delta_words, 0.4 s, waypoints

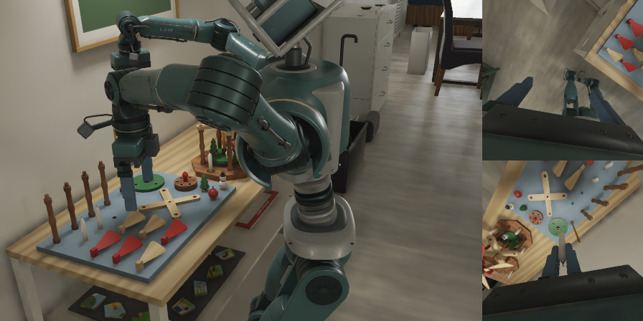R -350 439 1478, -7 99 13, -86 0 -52, 13. L -211 455 848, 0 100 0, 9 0 100, 110. Base. Camera 1613, -1 42 91, 100 3 0

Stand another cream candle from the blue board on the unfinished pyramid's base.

R right 0 close 13 L right 0 B485454499
